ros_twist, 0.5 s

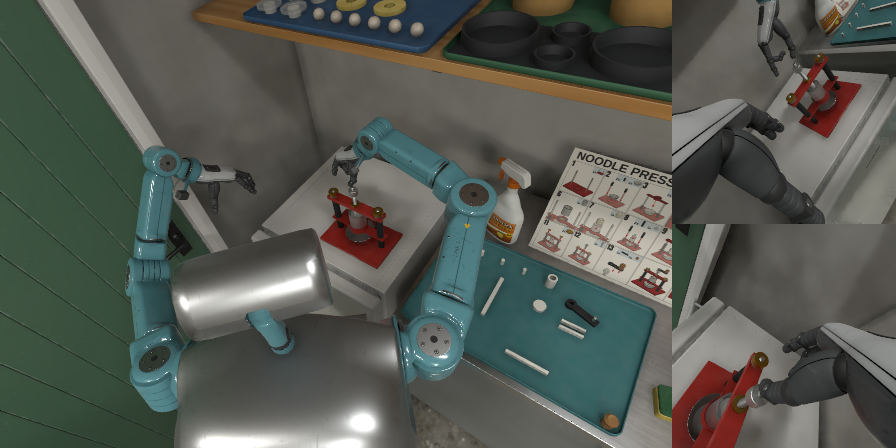R 617 -129 221, 0 0 -100, 77 64 0, 24, tips 28 39 123, 26 108 123, 5 49 105. L 552 198 271, 0 0 -100, -50 86 0, 96, tips 15 12 123, 21 -106 124, 4 -106 125. Base. Camera -199 -162 986, 65 8 -76, -5 -99 -15

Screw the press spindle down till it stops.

right_twist: {linear: {x: 0.000, y: 0.000, z: 0.000}, angular: {x: 0.00, y: 0.00, z: 0.00}}
right_gripper: {position: 0.096}
right_thumb: {thumb_x: -0.013, thumb_y: -0.032, thumb_z: -0.008}
right_index: {index_x: -0.002, index_y: 0.001, index_z: -0.001}
right_middle: {middle_x: 0.003, middle_y: 0.053, middle_z: 0.004}
left_twist: {linear: {x: 0.000, y: 0.000, z: 0.000}, angular: {x: 0.00, y: 0.00, z: 0.00}}
left_gripper: {position: 0.096}
left_thumb: {thumb_x: 0.000, thumb_y: 0.000, thumb_z: 0.000}
left_index: {index_x: 0.000, index_y: 0.000, index_z: 0.000}
left_middle: {middle_x: 0.000, middle_y: 0.000, middle_z: 0.000}
cmd_vel: {linear: {x: 0.000, y: 0.000}, angular: {z: 0.000}}
